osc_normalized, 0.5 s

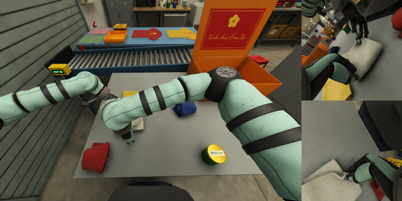R 399 94 34, 60 14 -79, -77 -18 -62, 0, tips 12 31 105, 18 42 105, 4 42 106. L 504 158 29, -1 -5 -100, 19 98 -5, 8, tips 13 -29 105, 18 -50 105, 3 -50 105. Base. Head 0 36. Camera 212 2 474, 64 0 -77, 0 -100 0

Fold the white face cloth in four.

[0.011, -0.026, 0.016, 0.011, -0.005, 0.053, 1.00, 0.015, 0.065, -0.063, -0.011, -0.045, -0.036, 0.002, -0.027, -0.016, 0.000, 0.000, 0.000, 0.000, 0.000, 0.000, 0.80, 0.000, 0.000, 0.000, 0.000, 0.000, 0.000, -0.001, -0.006, -0.001, 0.000, 0.000, 0.000, 0.000, 0.000]
